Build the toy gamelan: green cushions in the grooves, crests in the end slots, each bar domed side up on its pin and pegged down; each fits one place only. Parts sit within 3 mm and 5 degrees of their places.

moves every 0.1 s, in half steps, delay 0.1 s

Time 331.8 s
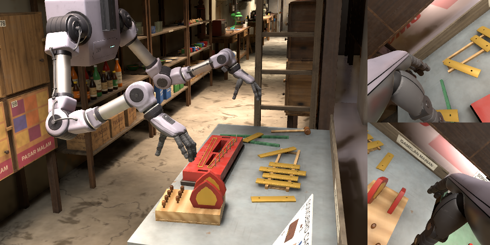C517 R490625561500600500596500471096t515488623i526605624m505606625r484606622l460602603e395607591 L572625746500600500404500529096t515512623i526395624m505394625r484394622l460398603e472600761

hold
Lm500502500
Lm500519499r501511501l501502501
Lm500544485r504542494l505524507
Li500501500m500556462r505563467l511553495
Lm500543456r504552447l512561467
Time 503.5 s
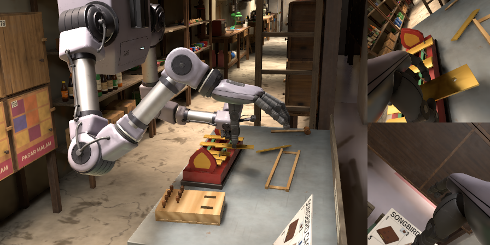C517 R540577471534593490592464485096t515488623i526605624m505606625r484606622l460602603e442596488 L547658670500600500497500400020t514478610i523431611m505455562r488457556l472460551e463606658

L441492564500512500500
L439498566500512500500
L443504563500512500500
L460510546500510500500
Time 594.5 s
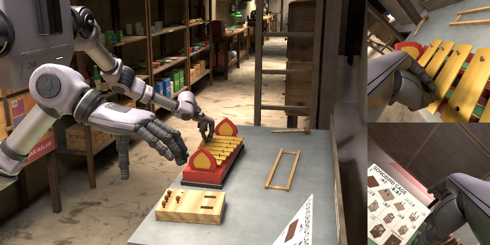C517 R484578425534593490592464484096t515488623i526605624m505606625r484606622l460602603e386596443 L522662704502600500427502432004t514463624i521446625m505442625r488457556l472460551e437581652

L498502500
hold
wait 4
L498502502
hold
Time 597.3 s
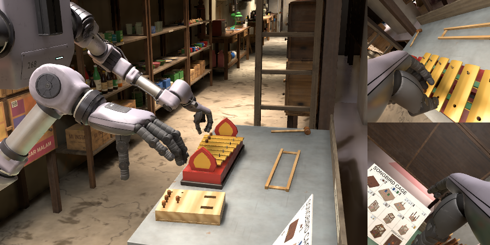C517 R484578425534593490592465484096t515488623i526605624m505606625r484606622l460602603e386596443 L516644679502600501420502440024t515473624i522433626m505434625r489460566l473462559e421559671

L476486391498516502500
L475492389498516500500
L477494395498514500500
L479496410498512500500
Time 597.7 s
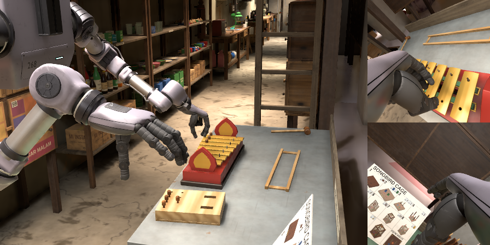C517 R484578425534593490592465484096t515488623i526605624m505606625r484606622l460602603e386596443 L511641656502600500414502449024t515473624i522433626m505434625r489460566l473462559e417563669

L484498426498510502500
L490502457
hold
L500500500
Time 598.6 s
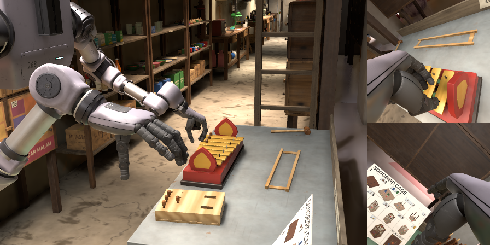C517 R484578425534593490592465484096t515488623i526605624m505606625r484606622l460602603e386596443 L509641646501600500412501453024t515473624i522433626m505434625r489460566l473462559e413571665

hold
hold
B495500500
B483500500
B469500500
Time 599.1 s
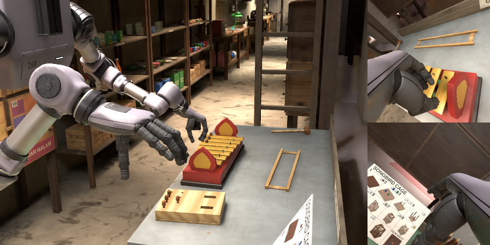C517 R484577425534593490592464484096t515488623i526605624m505606625r484606622l460602603e385596443 L509641646501600500412501453024t515473624i522433626m505434625r489460566l473462559e412571665

B462499500
B467499500
B481500500
hold
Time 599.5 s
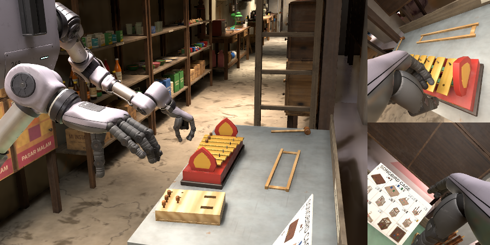C517 R469578430534593490592465484096t515488623i526605624m505606625r484606622l460602603e371596447 L494642651501600500412500453024t515473624i522433626m505434625r489460566l473462559e398571669

hold
hold
hold
hold
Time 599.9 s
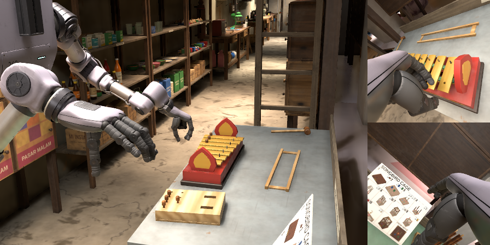C517 R469578430534593490592465484096t515488623i526605624m505606625r484606622l460602603e372596447 L495641651501600500412501453024t515473624i522433626m505434625r489460566l473462559e398571669

hold
L493502473500504500500
L488502443500508500500
L480506412500510500500
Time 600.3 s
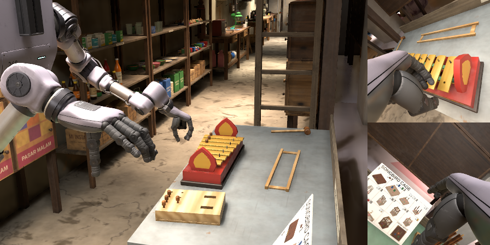C517 R470578430534593490592465484096t515488623i526605624m505606625r484606622l460602603e372596447 L494641647501600500411501454024t515473624i522433626m505434625r489460566l473462559e396576665

L478510400500512500500
L476514393500514500500
L476516393500514502500
L477522395500514502500
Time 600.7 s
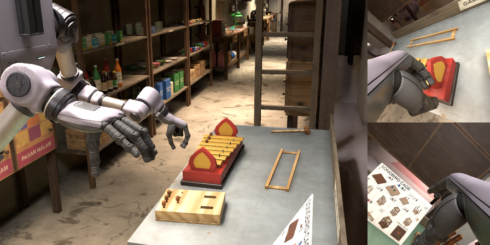C517 R469578430534593490592465484096t515488623i526605624m505606625r484606622l460602603e372596447 L490643629501600500408501461024t515473624i522433626m505434625r489460566l473462559e389592648

L477526396500514500500
L477536396498514500500
L478544402498512500500
L482554416500510500500
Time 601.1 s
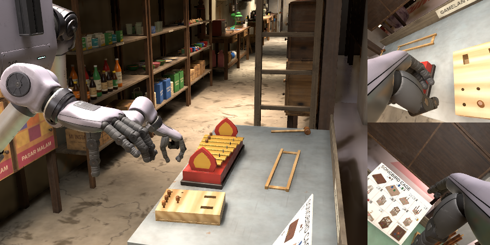C517 R469578430534593489592465484096t515488623i526605624m505606625r484606622l460602603e372596447 L485650605500600500404500472024t515473624i522433626m505434625r489460566l473462559e381606612

L483562432500508500500
L490560455500506500500
L494550477
L499530492
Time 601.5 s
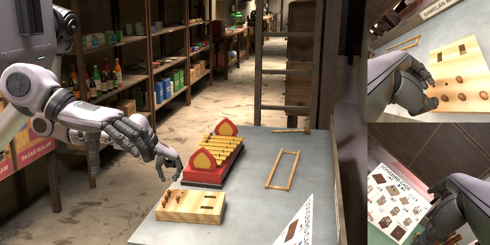C517 R469578430534593489592465484096t515488623i526605624m505606625r484606622l460602603e372596447 L482660593500600500403500477024t515473624i522433626m505434625r489460566l473462559e378607600

hold
hold
hold
L498508500
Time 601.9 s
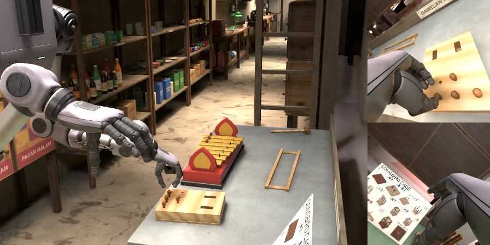C517 R469578430534593490592465484096t515488623i526605624m505606625r484606622l460602603e371596447 L482664592500600500403500477024t515473624i522433626m505434625r489460566l473462559e379607599

L498518502
L500524502500502500500
L500524502
L500522500
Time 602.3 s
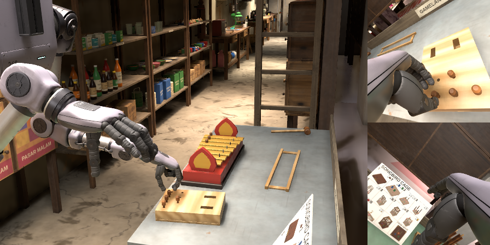C517 R469578430534593490592465484096t515488623i526605624m505606625r484606622l460602603e371596447 L482669592500600500402500478024t515473624i522433626m505434625r489460566l473462559e379607600

L500516500
L500508500
hold
hold
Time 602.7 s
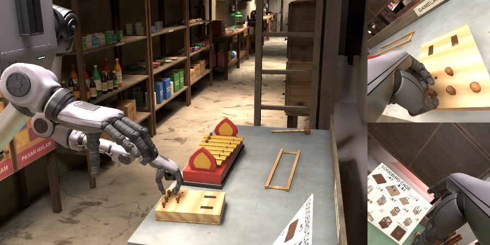C517 R469578430534593490592465484096t515488623i526605624m505606625r484606622l460602603e372596447 L482671592500600500402500478024t515473624i522433626m505434625r489460566l473462559e379607600

hold
hold
L502500498
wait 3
Lt500499500i500503500m500501500
Lt500496500i499506500m500505500
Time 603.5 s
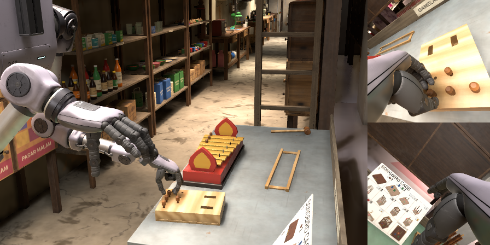C517 R469578430534593490592465484096t515488623i526605624m505606625r484606622l460602603e371596447 L482671592500600500402500478024t515473624i522433626m505434625r489460566l473462559e380607599

hold
Lt500496500i499506499m500505500
Lt500496500i499506499m500505500
Li499506500m500505500
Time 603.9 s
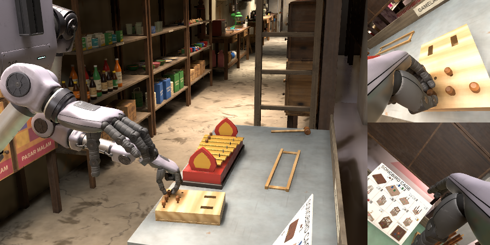C517 R469578430534593490592465484096t515488623i526605624m505606625r484606622l460602603e371596447 L482671591500600500402500478012t515468624i521441625m505440625r489460566l473462559e380607599

Lt500496500m500505500
Lt500501500i500504500m500505500
Lt500499500i500502500m500501500
Lt501491497i500504498m500503498r500500499l500500499
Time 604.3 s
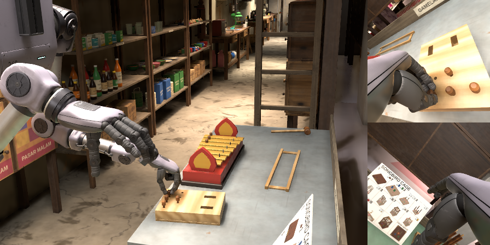C517 R469578430534593490592465484096t515488623i526605624m505606625r484606622l460602603e371596447 L482671591500600500402500478009t515468625i521446626m505444626r489460566l473462559e380607599

Lt502482494i500506497m500505496r500500497l500500497
Lt502479492i499508496m500508495
Lt501487496i500505498m500506497r500500497
Lt501489497i500506498m500507497r500500497l500500498
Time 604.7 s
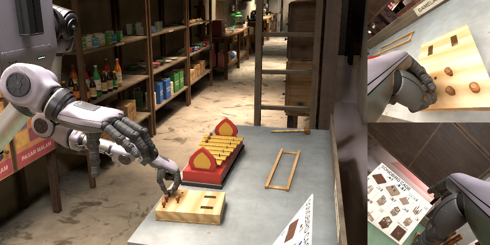C517 R469578430534593490592465484096t515488623i526605624m505606625r484606622l460602603e371596447 L482671591500600500402500478005t515464623i521446625m505443625r489460563l473462557e380607599

Ll500500498
Lr500500497l500500498
Lr500499497l500500498
L500496500
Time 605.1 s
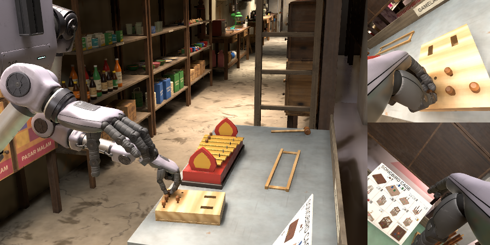C517 R469578430534593490592465484096t515488623i526605624m505606625r484606622l460602603e371596447 L482671591500600500402500478005t515465624i521446625m505443625r489459560l473462555e380607599

L500480500i500505498r500499498l500499498
L500464500
L500454500r500499498l500499498
L500450502
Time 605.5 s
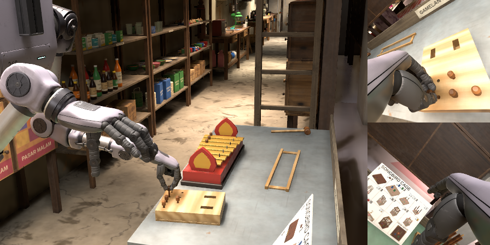C517 R469578430534593490592465484096t515488623i526605624m505606625r484606622l460602603e371596447 L482666592500600500402500478005t515465624i521446625m505443625r488458557l473461552e379607599

L504432511500498502500
L511414524500496500500l500499499
L519410545500492500500t502487496r500499500
L524420565500490500500t502485495i500506498m500508496
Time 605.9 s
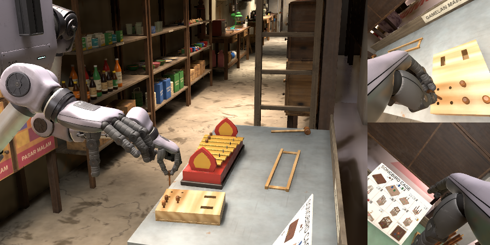C517 R469578430534593490592464484096t515488623i526605624m505606625r484606622l460602603e371596447 L484651595500600500403500476005t515465624i521446625m505443625r488458556l472461551e379607601

L531436578500490502500t502483494i499507497m500509496l500499500
L534446587500488502500t501489496i500505498m500507497
L535458591500486500500
L535464593500486500500
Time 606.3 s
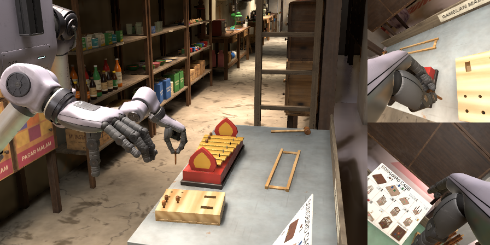C517 R470578430534593490592464484096t515488623i526605624m505606625r484606622l460602603e371596447 L490638611500600500405500468005t515464624i521446625m505443625r488457556l472460551e387604623

L536472597500484500500
L539476601502484500500
L539484599502486500500
L539488599500486500500
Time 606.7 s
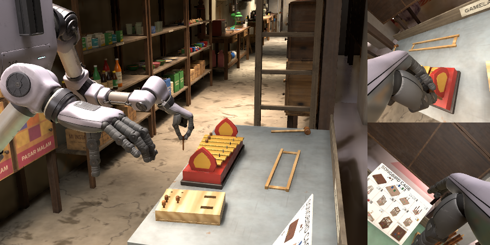C517 R469578430534593490592465484096t515488623i526605624m505606625r484606622l460602603e371596447 L498632634500600500410500457005t515465624i521446625m505443625r488457556l472460551e400585657

L539494601500484500500
L537496601500484500500t501487496i500506498m500508496
L537502599500484500500t501485495i499507498m500509496
L537506599502486500500t502483494i499508497m500510495
